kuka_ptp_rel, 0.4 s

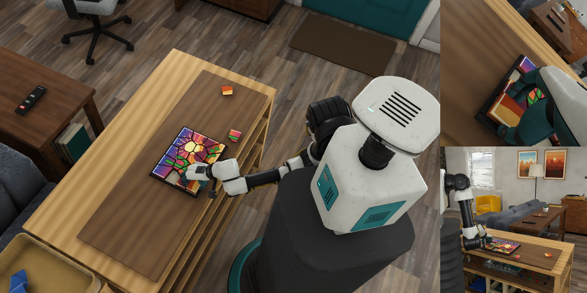R joints -15 8 98 -23 -47 45, 374 -332 43, 11 -8 -99, 86 -49 14, 42, tips 15 16 124, 24 74 125, 6 73 125, -10 43 56, -22 42 50. Torso joints 449. Base. Camera 442 377 1428, -13 -52 -84, -98 21 2

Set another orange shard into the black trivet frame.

GRIP(44.6)
SET_thumb({thumb_x -1.0, thumb_y -13.9, thumb_z 1.8})
SET_index({index_x 0.9, index_y 7.9, index_z 1.1})
SET_middle({middle_x 0.5, middle_y 9.0, middle_z 2.0})
